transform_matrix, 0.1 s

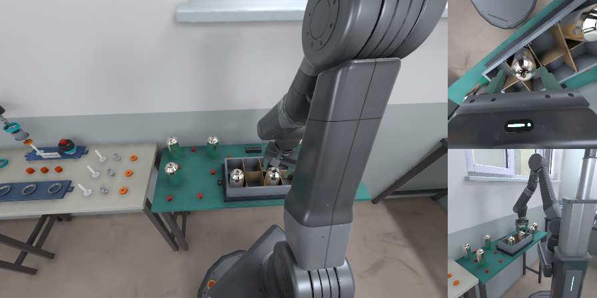R 311 251 133, 0 0 -100, -38 92 0, 74. Base. Camera -119 61 745, 43 50 -75, 76 -65 0
matrix: -0.924 -0.382 -0.003 0.311 -0.382 0.924 -0.002 0.251 0.003 -0.001 -1.000 0.133; gripper: 0.074
base: 0.000 0.000 0.000

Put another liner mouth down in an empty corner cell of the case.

matrix: -0.924 -0.382 -0.004 0.333 -0.382 0.924 -0.004 0.234 0.005 -0.002 -1.000 0.163
